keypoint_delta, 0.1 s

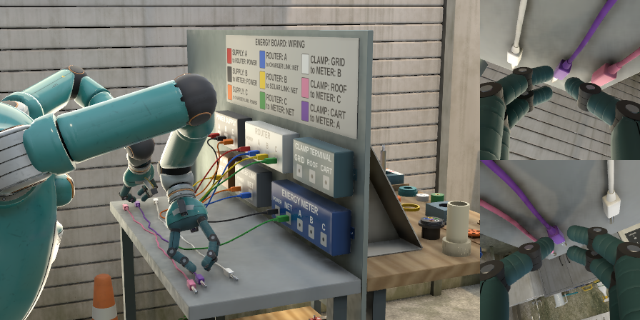R -91 480 1333, 25 74 -62, 96 -27 7, 12, tips 0 -14 144, 12 15 145, -12 14 145. L -301 478 1902, -16 74 65, -82 27 -51, 11, tips 0 14 143, 12 -14 145, -12 -15 145. Base. Camera 510, 0 19 98, 100 1 0

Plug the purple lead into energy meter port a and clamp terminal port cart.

R500508500496501500504499500t500496502i500503501m500503501 L499511504497501497505499501t500505502i500497502m500497502
